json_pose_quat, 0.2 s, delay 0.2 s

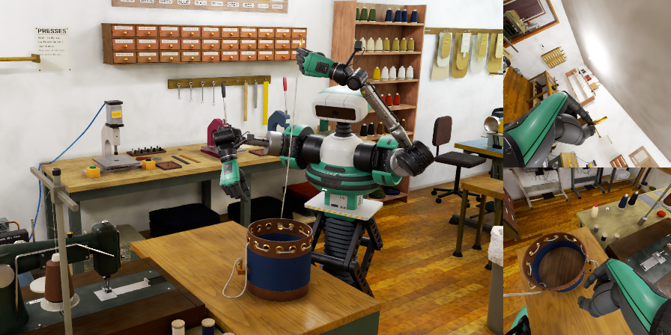R 528 -134 1140, -43 30 -85, 89 31 -34, 8, tips 15 30 125, 15 63 126, 7 43 74, -10 40 66, -21 39 60. L 390 -16 1638, -48 -83 29, -88 46 -11, 0, tips 16 -37 125, 16 -56 126, 7 -45 63, -10 -43 56, -22 -41 51. Base. Camera 2010 835 1708, -81 -52 -25, -54 84 2
{"right": {"position": [0.528, -0.134, 1.140], "rotation": [0.272, -0.585, -0.764, 0.015], "gripper": 0.008, "thumb": [0.015, 0.030, 0.125], "index": [0.015, 0.063, 0.126], "middle": [0.007, 0.043, 0.074], "ring": [-0.010, 0.040, 0.066], "little": [-0.021, 0.039, 0.060]}, "left": {"position": [0.390, -0.016, 1.638], "rotation": [0.670, 0.268, -0.532, 0.442], "gripper": 0.000, "thumb": [0.016, -0.037, 0.125], "index": [0.016, -0.056, 0.126], "middle": [0.007, -0.045, 0.063], "ring": [-0.010, -0.043, 0.056], "little": [-0.022, -0.041, 0.051]}, "base": [0.000, 0.000, 0.000]}

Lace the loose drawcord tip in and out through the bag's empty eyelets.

{"right": {"position": [0.527, -0.134, 1.140], "ring": [-0.010, 0.040, 0.065]}, "left": {"position": [0.388, -0.016, 1.651], "rotation": [0.700, 0.230, -0.556, 0.385], "thumb": [0.018, -0.049, 0.121], "index": [0.018, -0.043, 0.122], "ring": [-0.010, -0.042, 0.056], "little": [-0.021, -0.041, 0.052]}}
